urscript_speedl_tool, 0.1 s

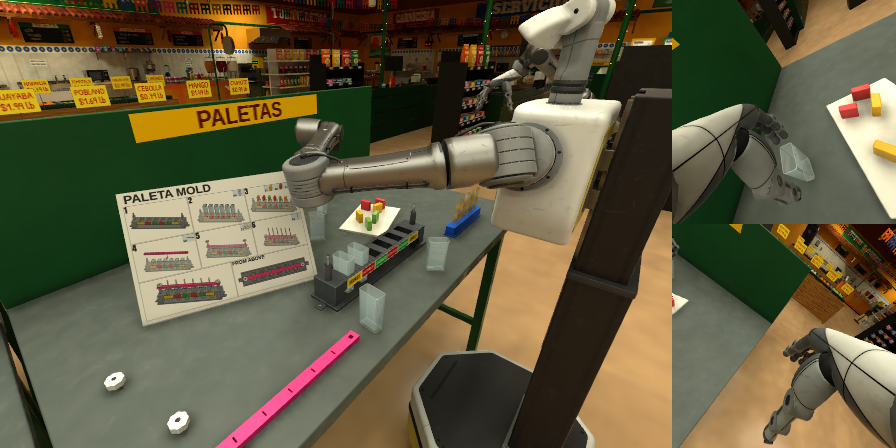R 633 176 1398, 0 100 0, -75 0 66, 104, tips 9 -10 133, 25 112 135, 7 113 135, -11 113 131. L -52 399 1132, 0 100 -1, -17 -1 -98, 74, tips 11 -6 134, 26 -96 135, 7 -95 135, -11 -44 71. Base. Camera 1328, -1 44 90, 100 1 0

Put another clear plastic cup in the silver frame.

speedl(in_tool([0.000, 0.000, 0.000, 0.00, 0.00, 0.00]), a=5) # right
rq_move(0) # right
set_thumb([0.000, 0.000, 0.000]) # right
set_index([0.000, 0.000, 0.000]) # right
set_middle([0.000, 0.000, 0.000]) # right
set_ring([0.000, 0.000, 0.000]) # right
speedl(in_tool([-0.025, -0.043, 0.038, 0.09, 0.01, 0.35]), a=5) # left
rq_move(73) # left
set_thumb([0.000, 0.000, 0.000]) # left
set_index([0.000, 0.000, 0.000]) # left
set_middle([0.000, 0.000, 0.000]) # left
set_ring([0.000, 0.000, 0.000]) # left
set_base([0.000, 0.000, 0.00])
